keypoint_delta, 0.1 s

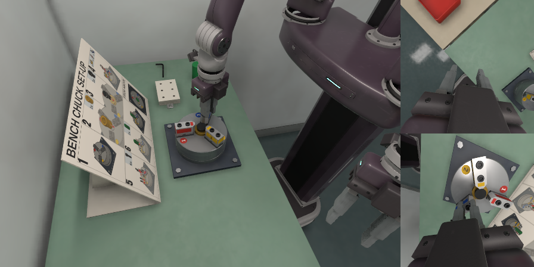R 41 495 496, 1 100 0, -73 0 -69, 16. L 267 395 132, -22 94 -27, -78 -1 63, 48. Base. Camera 624, 3 77 63, 100 -4 0

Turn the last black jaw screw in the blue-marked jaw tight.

R498501498492500484508499515 L500500500
